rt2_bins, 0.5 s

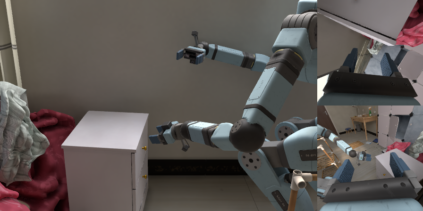R 634 166 513, -23 97 -7, 97 23 9, 94. L 531 485 243, 91 18 -37, -28 93 -24, 61. Camera -442 1477 916, 65 -67 -36, -72 -70 1

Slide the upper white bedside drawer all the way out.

0 128 128 128 128 128 128 0 175 81 66 147 151 168 106
